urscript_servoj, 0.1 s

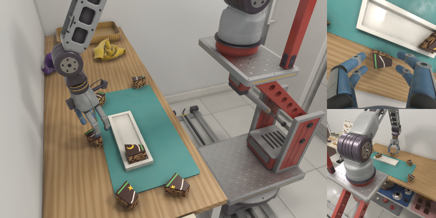R joints -7 58 91 1 38 -108, 760 72 75, -13 0 -99, -40 92 5, 70, tips 18 -43 147, 18 43 147, -18 43 147, -18 -43 147. Torso joints 557. Base. Camera 758 756 651, -27 -74 -62, -94 34 0
servoj([-0.1186, 1.0184, 1.5820, 0.0221, 0.6719, -1.8848])
rq_move(113)
set_thumb([0.018, -0.043, 0.147])
set_index([0.018, 0.043, 0.147])
set_middle([-0.018, 0.043, 0.147])
set_ring([-0.018, -0.043, 0.147])
set_torso([0.557])
set_base([0.000, 0.000, 0.0000])

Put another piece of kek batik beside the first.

servoj([-0.1193, 1.0242, 1.5819, 0.0216, 0.6655, -1.8858])
set_middle([-0.018, 0.043, 0.146])
set_ring([-0.018, -0.044, 0.146])
